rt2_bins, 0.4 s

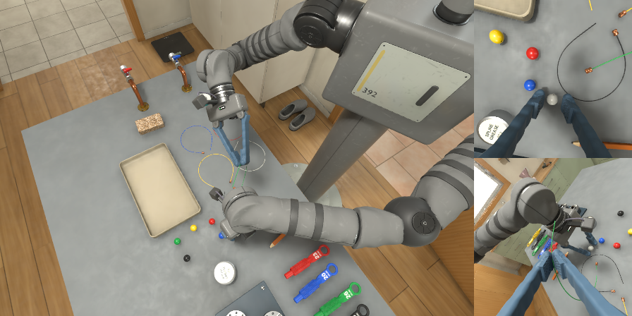R 401 -247 233, 59 69 -42, 43 -71 -56, 0. L 519 -183 29, 0 -4 -100, -92 40 -2, 29. Camera 664 -120 815, -40 -22 -89, -52 86 3

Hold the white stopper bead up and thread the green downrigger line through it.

0 128 128 128 128 128 128 255 128 128 120 128 128 128 195
